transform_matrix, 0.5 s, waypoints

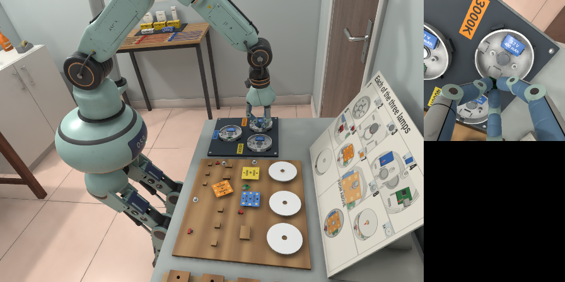R 515 49 47, 0 0 -100, 100 5 0, 7, tips 0 -11 147, 11 6 147, -10 6 147. Base. Camera 581 -759 617, -24 75 -61, 97 20 -14
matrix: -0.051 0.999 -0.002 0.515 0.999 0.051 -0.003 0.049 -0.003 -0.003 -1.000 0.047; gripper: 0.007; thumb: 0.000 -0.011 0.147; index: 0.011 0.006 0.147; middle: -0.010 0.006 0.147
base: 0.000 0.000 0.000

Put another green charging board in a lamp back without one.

matrix: -0.048 0.998 0.050 0.513 0.995 0.052 -0.082 0.052 -0.085 0.046 -0.995 0.047; gripper: 0.000; thumb: 0.000 -0.003 0.143; index: 0.000 -0.001 0.141; middle: 0.000 -0.001 0.140
